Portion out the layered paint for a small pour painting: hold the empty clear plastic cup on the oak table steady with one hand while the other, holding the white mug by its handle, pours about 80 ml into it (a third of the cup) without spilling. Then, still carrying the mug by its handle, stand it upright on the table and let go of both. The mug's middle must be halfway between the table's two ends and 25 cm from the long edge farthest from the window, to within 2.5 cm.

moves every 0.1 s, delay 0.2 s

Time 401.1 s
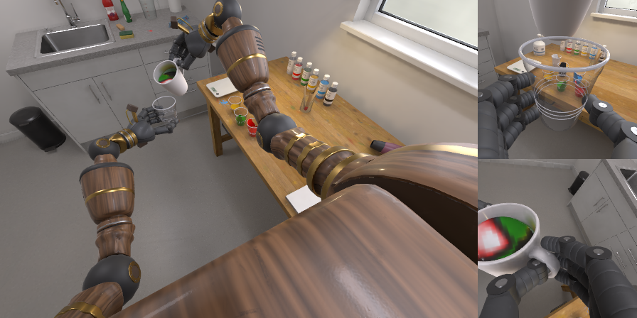C553 R451590420426564522488456589000t500492643i523492640m500501645r477501644e525593338 L438627392553521582584500446052t500538645i523466646m500469647r477473647e439622264

R500497499
hold
R501498499500500500500
hold
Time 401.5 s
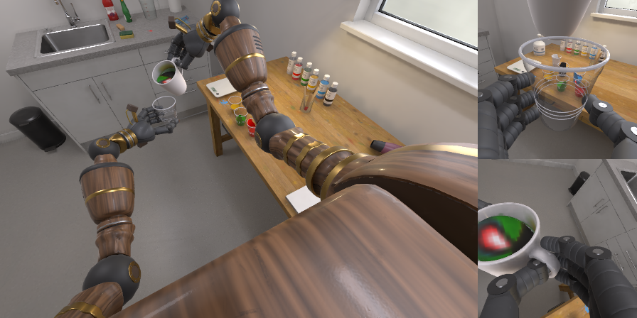C553 R450589420426564522487454588000t500492643i523492640m500501645r477501644e524592338 L438627392553521582584500446052t500538645i523466646m500469647r477473647e439622264

hold
hold
hold
hold
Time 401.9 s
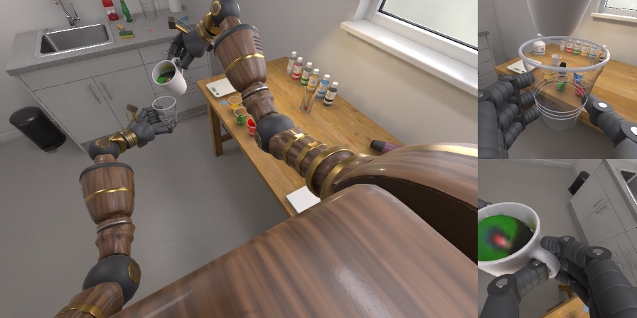C553 R450589420427564523487454588000t500492643i523492640m500501645r477501644e524593338 L438627392553521582584500446052t500538645i523466646m500469647r477473647e439622264

hold
R503499500500501500500
R505500500502502499500
R501497497505500497500
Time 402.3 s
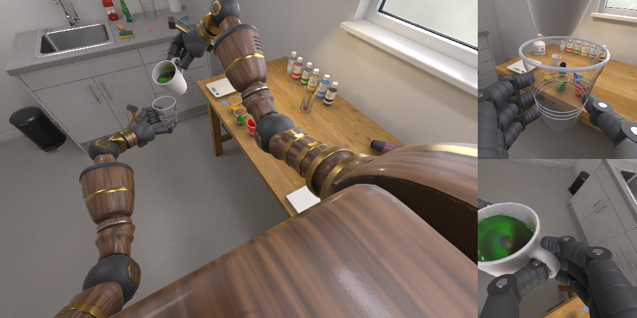C553 R451589420427564523487454588000t500492643i523492640m500501645r477501644e524593338 L438627392553521582584500446052t500538645i523466646m500469647r477473647e439622264

R494493493507497496500
R492491491509497495500
R494491489511499494500
R496492490513500493500
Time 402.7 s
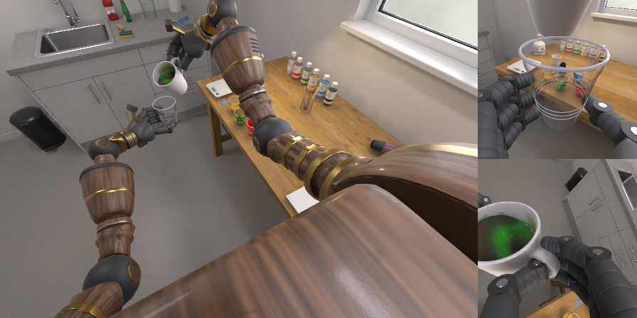C553 R450589419430565528483447583000t500492643i523492640m500501645r477501644e522594336 L438627392553521582584500446052t500538645i523466646m500469647r477473647e438622264

R497494491513500493500
R498496492512500493500i500497499m500488494r500488495
R498497493512500493500
R497497493513501493500
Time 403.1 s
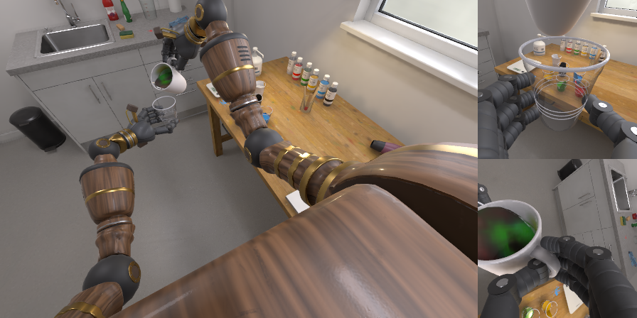C553 R448586416436566539477435572000t500493643i523492640m500501645r477501644e517598331 L438627392553521582584500446052t500538645i523466646m500469647r477473647e439622264

R497497492513501493500
R497497492512500494500t500518490i500496498
R498497493511500494500
R499497495508500496500
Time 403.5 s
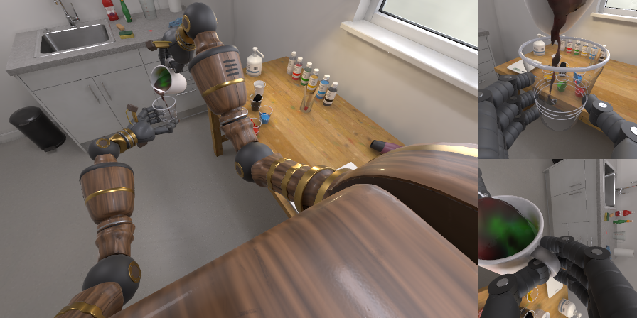C553 R447586414443563553470425558000t500493642i523491641m500500645r477500645e512603324 L438627392553521582584500446052t500538645i523466646m500469647r477473647e439622264

R499497496505501498500t500519490
R500497497502501499500
R500498498501500499500m500485492
Rm500484492
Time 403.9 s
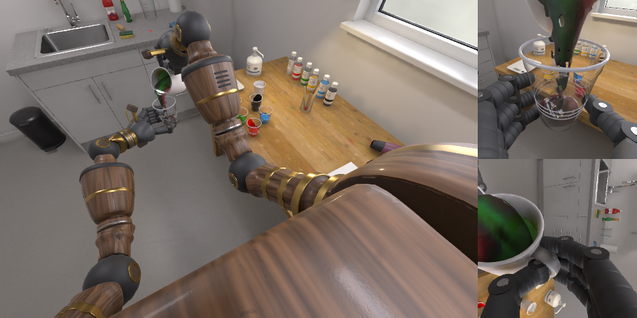C553 R446586412447559561465420548000t500493643i523490641m500503647r477499644e508607319 L438627392553521582584500446052t500538645i523466646m500469647r477473647e439622264

Ri500496498
hold
hold
hold
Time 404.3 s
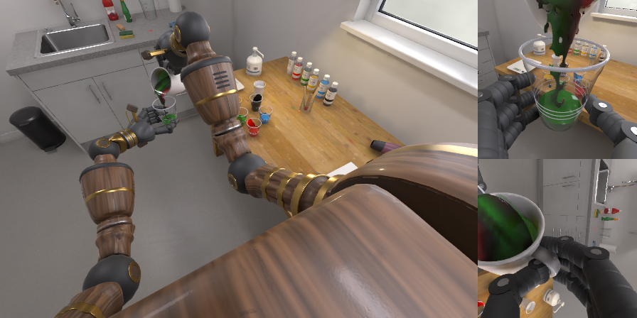C553 R446586412448559562464419547000t500493643i523490641m500504647r477499644e507607319 L438627392553521582584500446052t500538645i523466646m500469647r477473647e439622264

R500497498501500499500
R500497497504500498500i500496497
R499497495506500497500
R498498494507500497500
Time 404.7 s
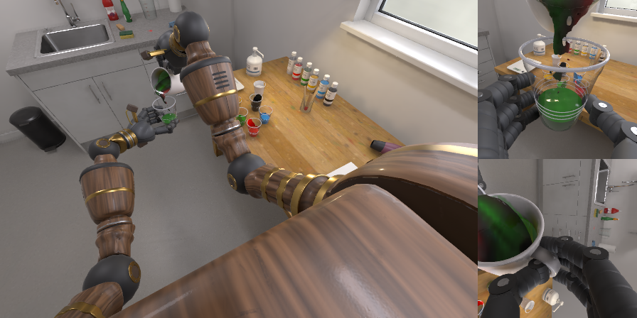C553 R446585412448559562463419546000t500493643i523490641m500504647r477499644e507607318 L438627392553521582584500446052t500538645i523466646m500469647r477473647e439622264

R499497494506500497500
R499497495504500497500r500490496
hold
R501498499501501500500
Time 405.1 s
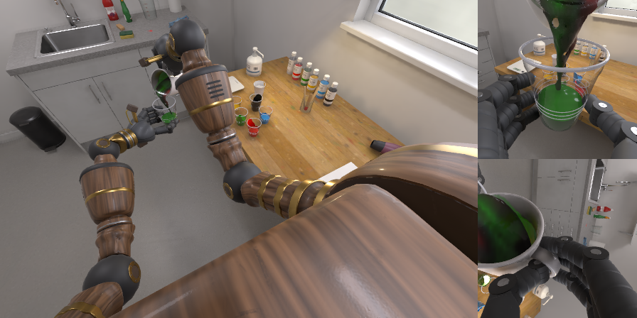C553 R445585410451555568459417538000t500493643i523490640m500504647r477499644e505609314 L438627392553521582584500446052t500538645i523466646m500469647r477473647e439622264

Rt500520489
R501498499500500500500
hold
hold
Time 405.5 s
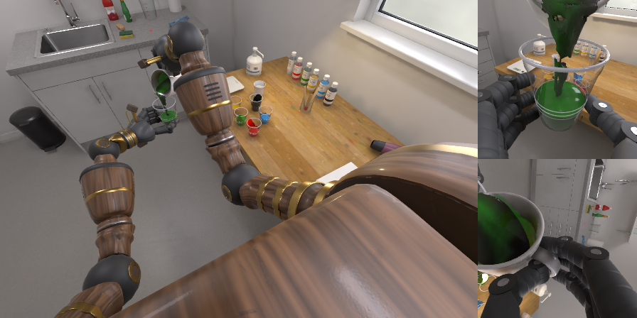C553 R445585410452554569459417537000t500493643i523490640m500504647r477498645e504609312 L438627392553521582584500446052t500538645i523466646m500469647r477473647e439622264

R501498500498500501500
R502499502495500502500m500483491
R503500504492500504500
R504501506490500505500r500490494
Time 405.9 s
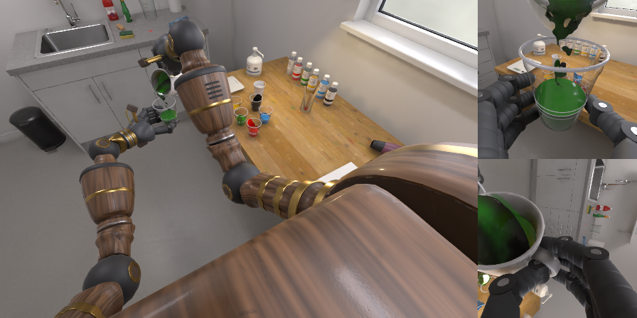C553 R445585410451555568460417539000t500493643i523490640m500504647r477498645e504609313 L438627392553521582584500446052t500538645i523466646m500469647r477473647e439622264

R505500507488500506500
R505500507486500506500
R505499507486499507500
R505498506486499507500
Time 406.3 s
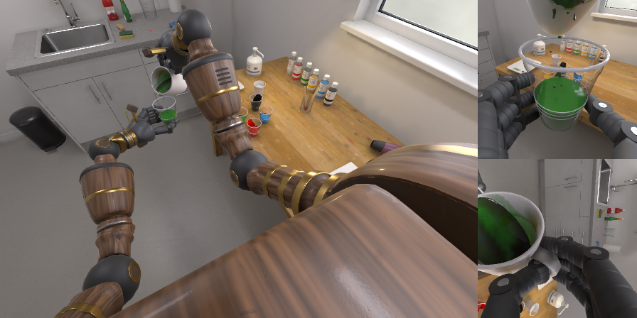C553 R446586413447561558467422552000t500493643i523490640m500504647r477498645e508606320 L438627392553521582584500446052t500538645i523466646m500469647r477473647e439622264

R504497505486500507500
R504496504486501507500i500497498
R505496503486502507500
R506496503486503507500
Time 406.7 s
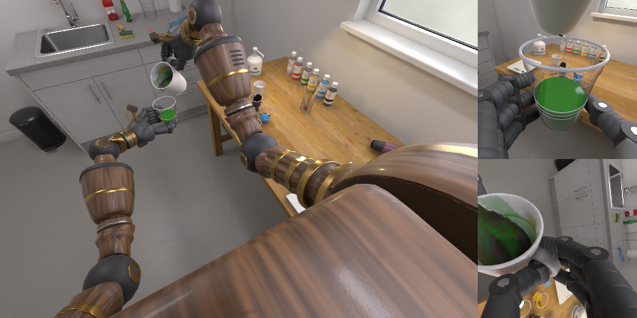C553 R448586416440566544475431568000t500493643i523490640m500504647r477499645e514600329 L438627392553521582584500446052t500538645i523466646m500469647r477473647e439622264

R508497501487505506500r500489494
R510496500489507506500
R508497499492506505500
R505497499495504503500
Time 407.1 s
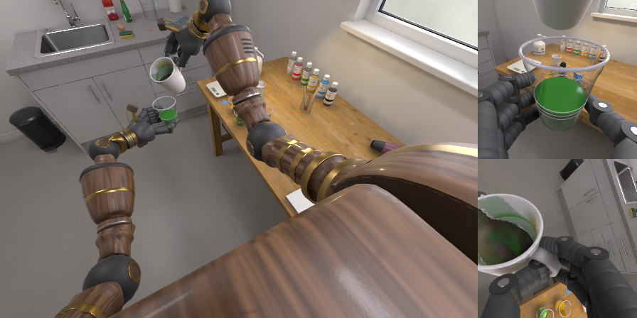C553 R451586417435568535486444582000t500493643i523490640m500505647r477499645e519595334 L438627392553521582584500446052t500538645i523466646m500469647r477473647e439622264

R502498498497502502500r500488494
R501498498
Ri500497499
hold
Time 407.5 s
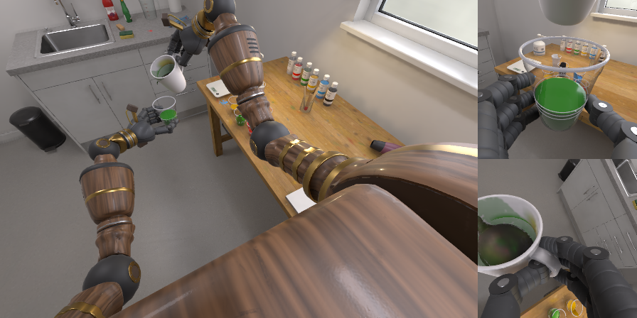C553 R452585418434567534493449586000t500493643i523490640m500505647r477499645e521596335 L438627392553521582584500446052t500538645i523466646m500469647r477473647e439622264

hold
Ri500497498
hold
hold
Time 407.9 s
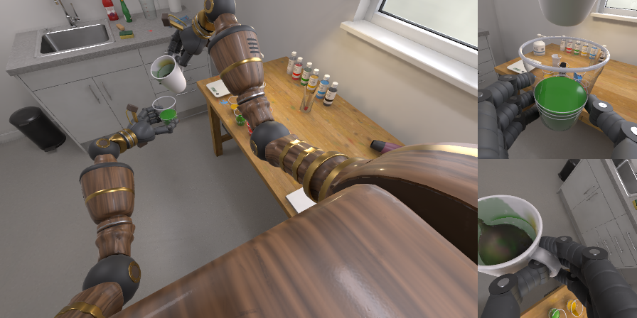C553 R452585418434567534493449586000t500493643i523489641m500504647r477500645e521596335 L438627392553521582584500446052t500538645i523466646m500469647r477473647e439622264

hold
hold
hold
Rr500487493
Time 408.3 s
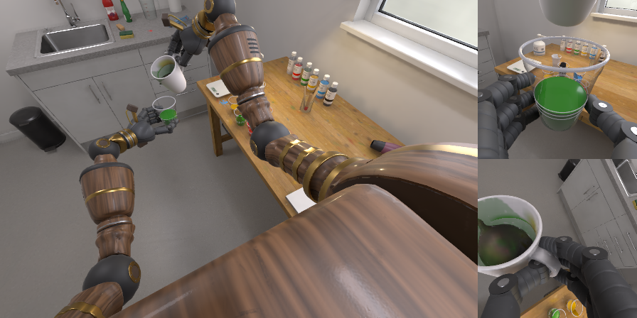C553 R452585418434567534493449586000t500493643i523489640m500504647r477500646e521596335 L438627392553521582584500446052t500538645i523466646m500469647r477473647e439622264

hold
hold
hold
hold
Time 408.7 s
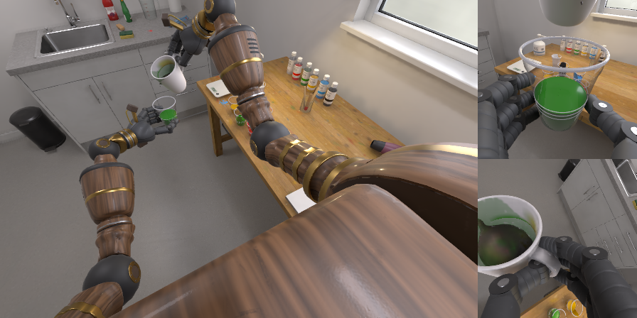C553 R452585418434567534493449586000t500493643i523489640m500504647r477500645e521596335 L438627392553521582584500446052t500538645i523466646m500469647r477473647e439622264

hold
R501498499498501501500
R502499499497502501500
R503500498496503502500
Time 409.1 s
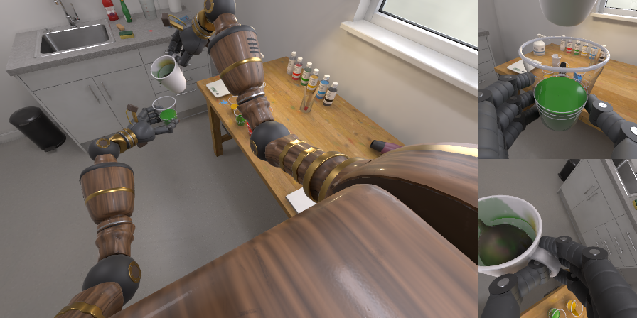C553 R452585418434567534493449586000t500493643i523489640m500504647r477500645e521596335 L438627392553521582584500446052t500538645i523466646m500469647r477473647e439622264

R505501498494505504500
R508501500493506505500
R511502502491507506500
R516505504490508507500
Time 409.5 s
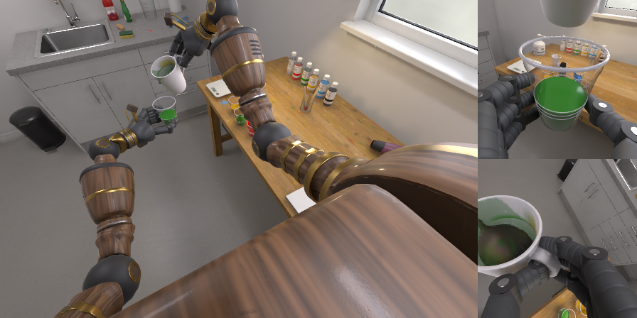C553 R454586418433567533500455590000t500493643i523489640m500504647r477500645e522597335 L438627392553521582584500446052t500538645i523466646m500469647r477473647e439622264

R521508507489509508500
R528509512489510510500
R534510516489510511500i500498499
R540514519491508510500
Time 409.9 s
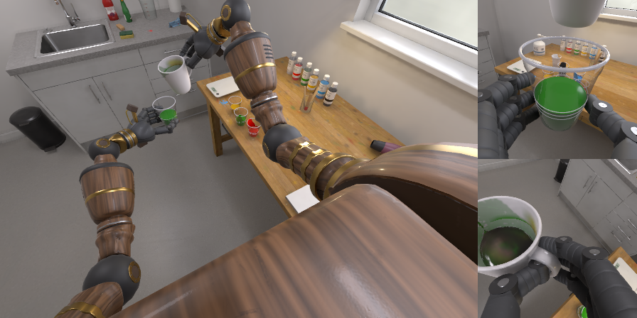C553 R461590421430564532516470594000t500493643i523489640m500504647r477500645e529599336 L438627392553521582584500446052t500538645i523466646m500469647r477473647e439622264

R545517521494505508500
R547520518497505504500
R547520514499506501500
R547521508500508500500
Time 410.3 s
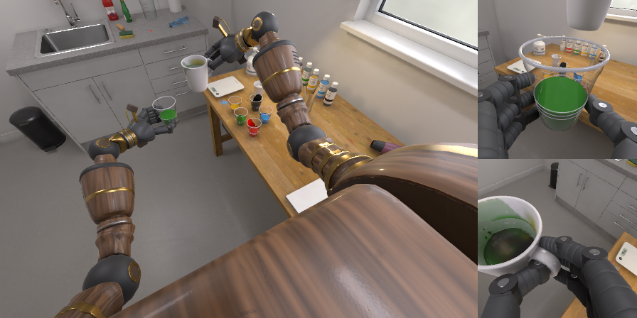C553 R480597430426559534530484594000t500493643i523489641m500505647r477500646e545601337 L438627392553521582584500446052t500538645i523466646m500469647r477473647e439622264

R548521504500511501500
R549521501499513501500
R549521500499515500500
R549522498500516500500
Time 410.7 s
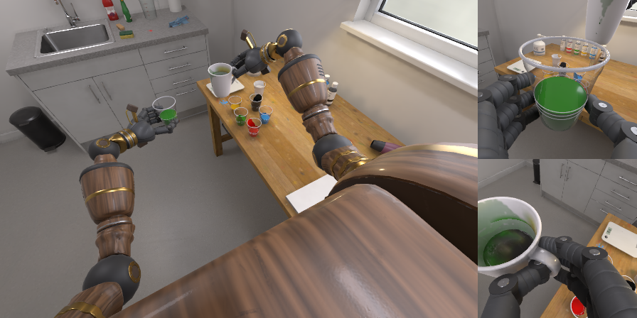C553 R501607433432558544543484589000t500493643i523489641m500504647r477500646e562606333 L438627392553521582584500446052t500538645i523466646m500469647r477473647e439622264

R548522495500516501500
R547522494500517501500
R546523493500518501500
R546524492500518500500
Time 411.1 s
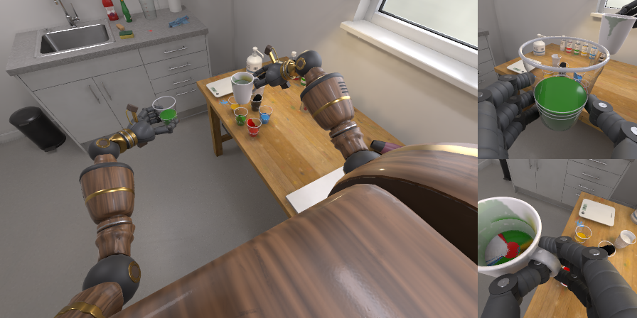C553 R523618433445558559563484576000t500493643i523489641m500505647r477500646e581611323 L438627392553521582584500446052t500538645i523466646m500469647r477473647e438622264

R545524491500518500500
R543524491500519501500
R542525491500519501500
R541526490499518501500
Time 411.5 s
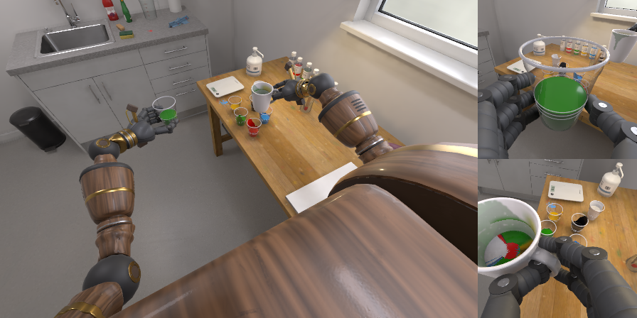C553 R544629430463558573582483555000t500493643i523489641m500504647r477500646e598610312 L438627392553521582584500446052t500538645i523466646m500469647r477473647e438622264

R540528490499518501500
R539529490500519501500
R539531490500519500500
R537534490500519500500
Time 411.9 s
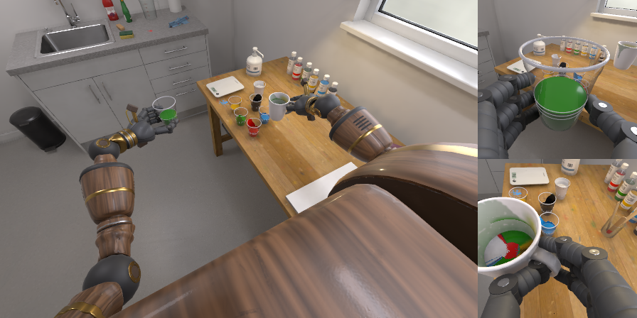C553 R562642426485559580594484530000t500493643i523489641m500504647r477500646e608608303 L438627392553521582584500446052t500538645i523466646m500469647r477473647e438622264

R535537489500518501500
R533539489501517501500
R530541491501515501500r500485492
R525545492500513501500
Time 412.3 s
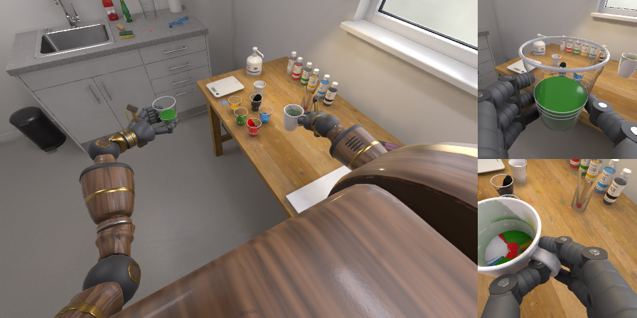C553 R579659422507559581599483503000t500493643i523489641m500505647r477500646e609612297 L438627392553521582584500446052t500538645i523466646m500469647r477473647e438622264

R520547493500511500500
R513548495500508500500
R507544497501505501500
R503531497
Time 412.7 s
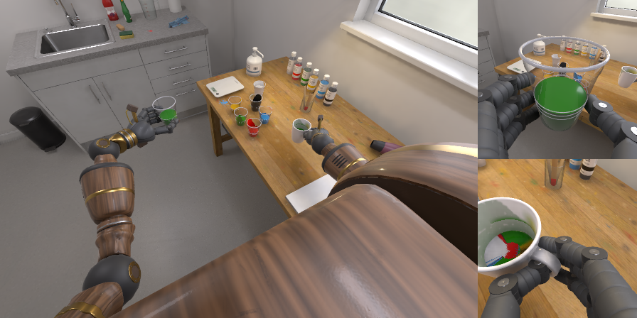C553 R590680419522559578597483485000t500493643i523489641m500504647r477500646e600621294 L438627392553521582584500446052t500538645i523466646m500469647r477473647e438622264

R500517498
R500508499
R500507498
R500506499
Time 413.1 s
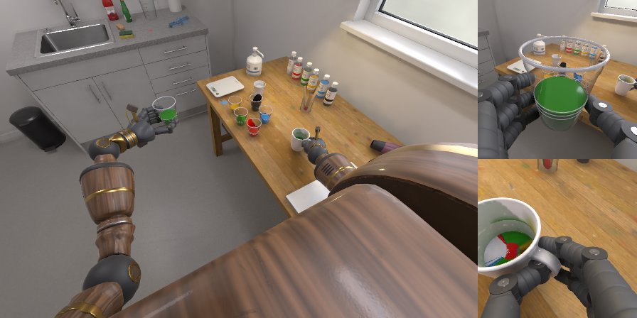C553 R591693418524558578597483482000t500493643i523489641m500504647r477500646e591626294 L438627392553521582584500446052t500538645i523466646m500469647r477473647e438622264

R499504500
R499502500
R500501499
hold
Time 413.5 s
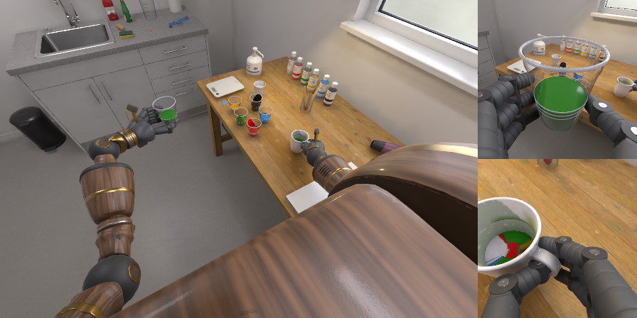C553 R591696418524558578597483482000t500493643i523489641m500504647r477500646e589627295 L438627392553521582584500446052t500538645i523466646m500469647r477473647e438622264

hold
hold
hold
hold
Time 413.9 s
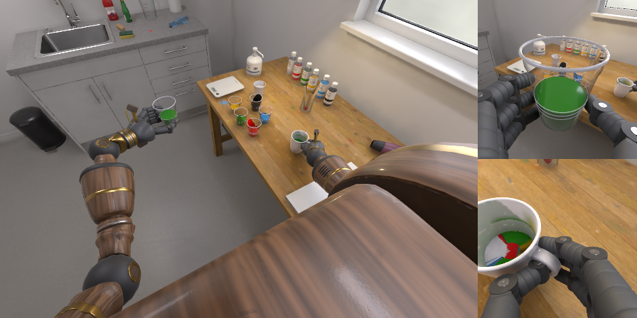C553 R591696418524558578597483482000t500493643i523489641m500504647r477500646e589627296 L438627392553521582584500446052t500538645i523466646m500469647r477473647e438622264

Rt500517491m500485493r500487493
R500499499t500507497i500499500m500494498r500494498
R502499498501499503500t500499500i500501500m500501500r500501500
R503499497502497505500t500498500i500502500m500502500r500502500
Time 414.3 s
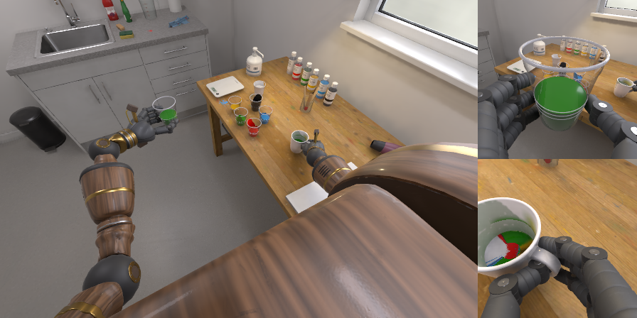C553 R592696418524558578597483482000t500493643i523489641m500505648r477500646e589627295 L438627392553521582584500446052t500538645i523466646m500469647r477473647e438622264

R504499497503497507500t500497499i500504500m500503499r500503499
R505500496503497508500t500497499i500505500m500504499r500504499
R503501494503497508500t500489500i500515502m500512499r500515500
R500500492502497506500t500486501i500517504r500516501
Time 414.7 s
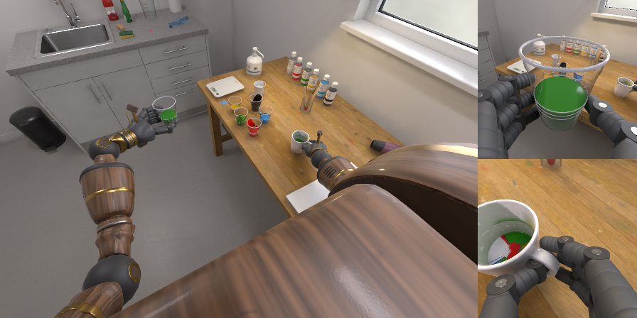C553 R592696418518558580598490485000t500490644i523491641m500507648r477502646e592626294 L438627392553521582584500446052t500538645i523466646m500469647r477473647e439622264

R496500490501498503500t500486501i500519505r500513501
R491500488501499502500t500495501i500516504m500504500r500506501
R489498486t500502501m500501500
R488496485i500507501
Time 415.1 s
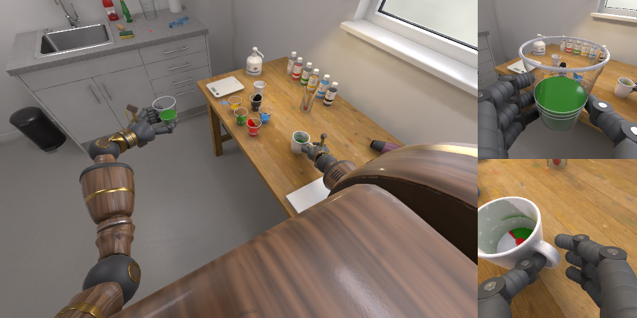C553 R592697414510556582599499489024t500477644i523509645m500518647r477517646e596625291 L438627392553521582584500446052t500538645i523466646m500469647r477473647e438622265

R487491484
R487487483t500502500
R490488486
R494491491
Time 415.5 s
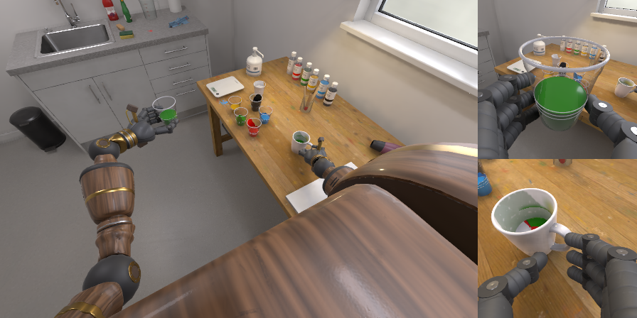C553 R586694407509556582599500489021t500480645i523518646m500518647r477518647e599625285 L438627392553521582584500446052t500538645i523466646m500469647r477473647e438622264

R497495496
hold
hold
R500499500
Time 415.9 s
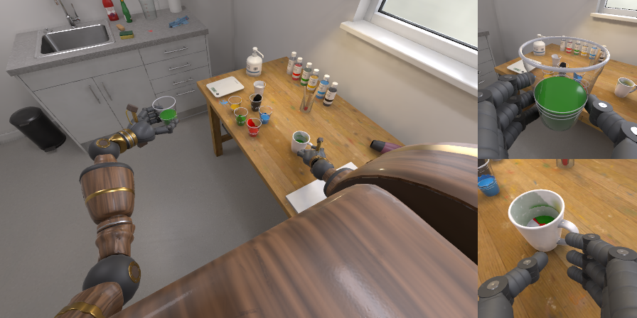C553 R584691404509556582599500489021t500480645i523518646m500518647r477518647e602624281 L438627392553521582584500446052t500538645i523466646m500469647r477473647e438622265

R500498499t500496500i500504500m500504500r500504500
R498495498t500488500i500513500m500512500r500513500
R494491497t500480500i500521500m500520500r500520500
R489485494t500474500i500524501m500526500r500526500
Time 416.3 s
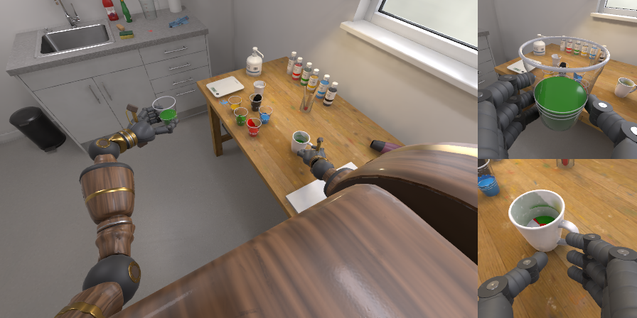C553 R583691404509556582599500489024t500479645i523519646m500520647r477520647e602624281 L438627392553521582584500446052t500538645i523466646m500469647r477473647e439622265

R485479492t500471500i500528500m500528500r500528500
R480472489t500477499i500522500m500522499r500522500
R475466486
R470464485500499500500m500506499
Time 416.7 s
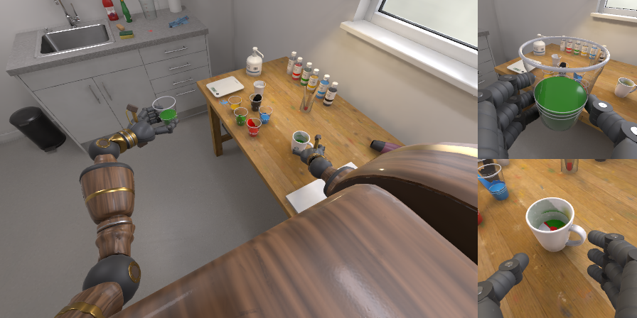C553 R578683401509556582599500489078t500453646i523547647m500548648r477548647e605623279 L438627392553521582584500446052t500538645i523466646m500469647r477473647e438622264

R467464484
R466465484499497500500t500498500
R466465485499495500500
R465465487499493500500
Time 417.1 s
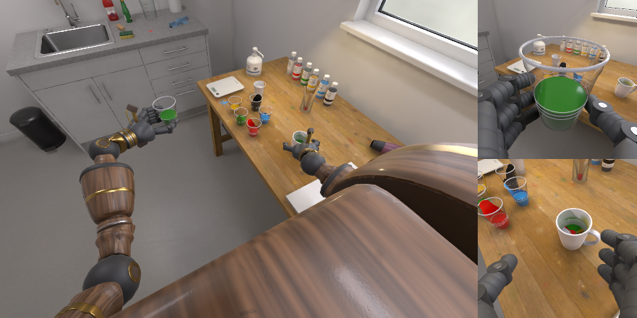C553 R564667394508556582600500490097t500443645i523557647m500557646r477557647e607621277 L438627392553521582584500446052t500538645i523466646m500469647r477473647e438622265

R464465487499491500500
R464465488498490500500
R464466488498489500500
R463467489498488500500
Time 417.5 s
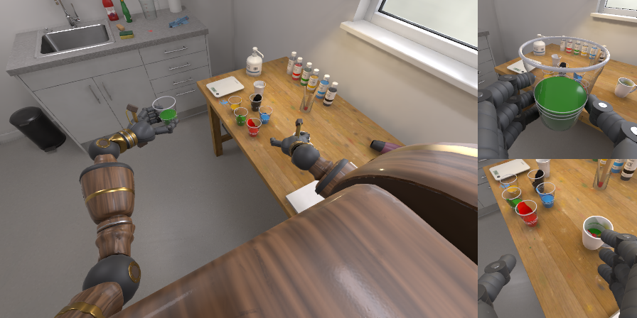C553 R548652388499558582600499502098t500441645i523557647m500557646r477557647e606622277 L438627392553521582584500446052t500538645i523466646m500469647r477473647e438622265

R463467490498488500500
R462467491498487500500
R461468491497486500500
R461468492497485499500
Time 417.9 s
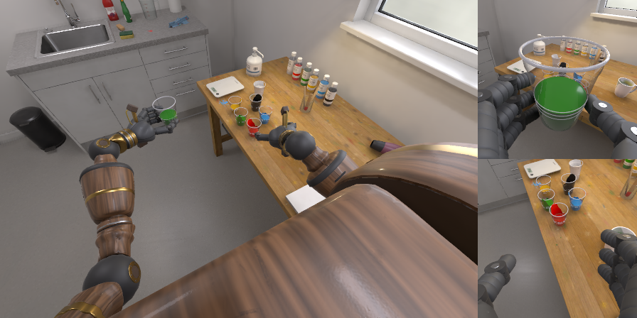C553 R531637384485560578598499520098t500441645i523557647m500557646r477557647e601625280 L438627392553521582584500446052t500538645i523466646m500469647r477473647e438622265

R461468493497485499500
R460469494497485499500
R459470495498484499500
R458471495498484499500
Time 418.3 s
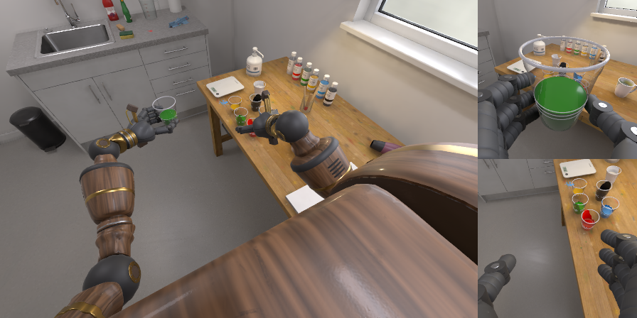C553 R513623380469564570591499541098t500441645i523557647m500557646r477557647e586631288 L438627392553521582584500446052t500538645i523466646m500469647r477473647e438622265

R457472496497484499500
R456473498497485499500
R456475499498485499500
R455477500498486498500
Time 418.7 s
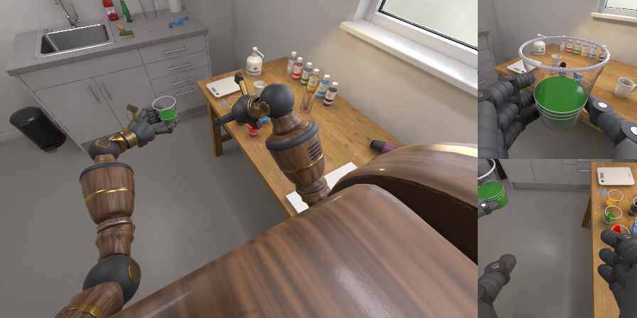C553 R494610378454567558578500562098t500441645i523557647m500557646r477557647e561634298 L438627392553521582584500446052t500538645i523466646m500469647r477473647e439622265

R454479502498487498500
R452482504499488499500
R452486506499491499500
R456495509499495499500
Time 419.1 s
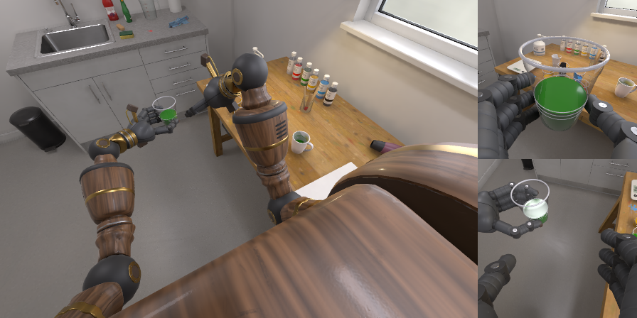C553 R473601379445570545563500577098t500441645i523557647m500557646r477557647e533629306 L438627392553521582584500446052t500538645i523466646m500469647r477473647e439622264

R461505512500497500500
R472514512
R484519511
R491517508
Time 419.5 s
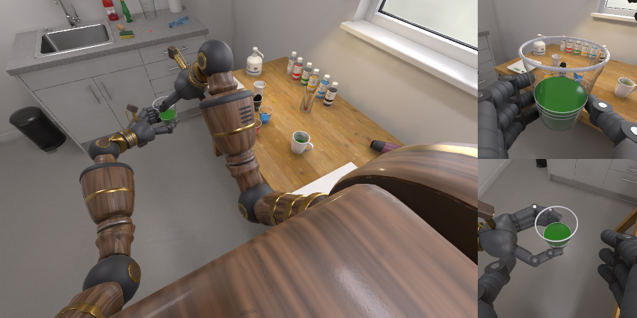C553 R454600383442571540557500582098t500441645i523557647m500557646r477557647e514621307 L438627392553521582584500446052t500538645i523466646m500469647r477473647e439622265

R495511505
R498505502
hold
hold
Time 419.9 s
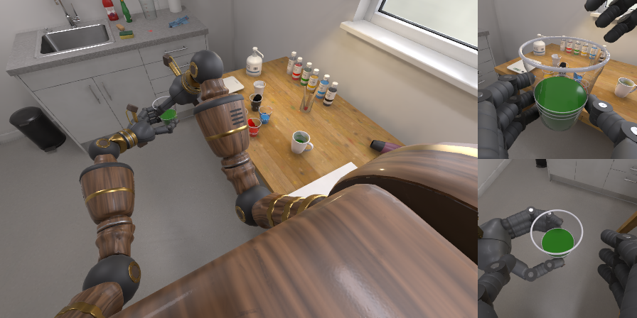C553 R450607387442571540557500582098t500441645i523557647m500557646r477557647e512621305 L438627392553521582584500446052t500538645i523466646m500469647r477473647e438622264

hold
hold
hold
hold
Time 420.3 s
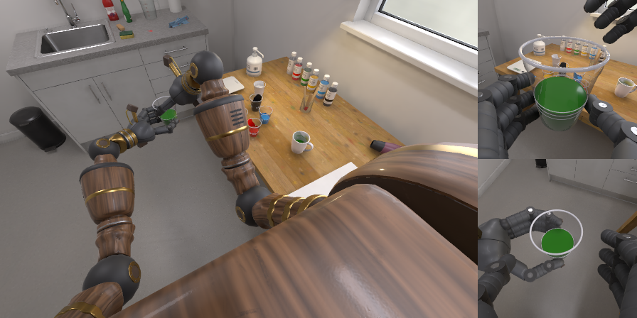C553 R450607387442571540557500582098t500441645i523557647m500557646r477557647e512621305 L438627392553521582584500446052t500538645i523466646m500469647r477473647e439622265

R500499500
hold
R501500500
R501500500
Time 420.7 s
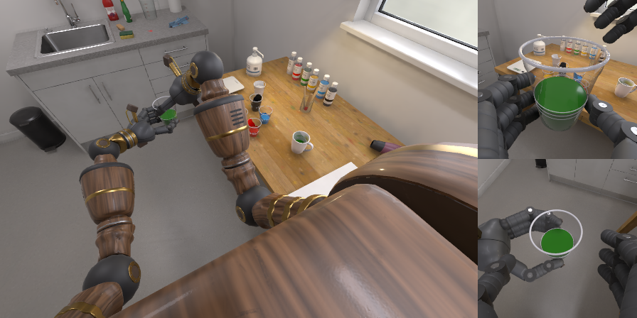C553 R450607387442571540557500582098t500441645i523557647m500557646r477557647e512621305 L438627392553521582584500446052t500538645i523466646m500469647r477473647e439622265

hold
R498501501t500506500i500495500m500495500r500496500
R495505503
R491511506m500495500
